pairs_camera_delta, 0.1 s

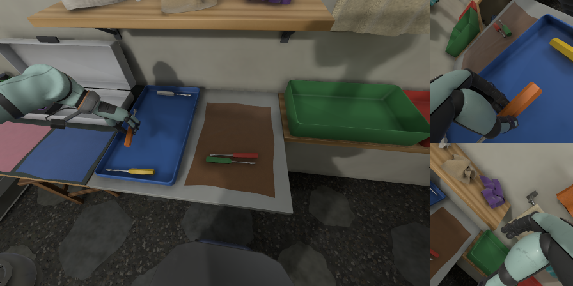R 120 -137 -22, 4 55 83, 14 -83 54, 81, tips 13 -10 103, 18 89 104, 3 90 105. L -277 -38 507, 4 55 84, -100 9 -1, 13, tips 13 -25 104, 16 -50 105, 3 -51 105. Base. Head 9 41. Camera 455, -4 -55 -83

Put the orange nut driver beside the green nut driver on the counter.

R: position x=+0 y=+0 z=+0 rotation rx=+0.0 ry=-0.1 rz=+0.0 | L: position x=+21 y=+3 z=-10 rotation rx=-0.4 ry=-4.1 rz=-6.3 grip=-12 thumb thumb_x=+3 thumb_y=-28 thumb_z=-12 index index_x=+0 index_y=+20 index_z=-9 middle middle_x=+1 middle_y=+10 middle_z=-4 | base forward=+0 left=+0 turn_left=+0.0 | head pan=-0.1 tilt=+0.0
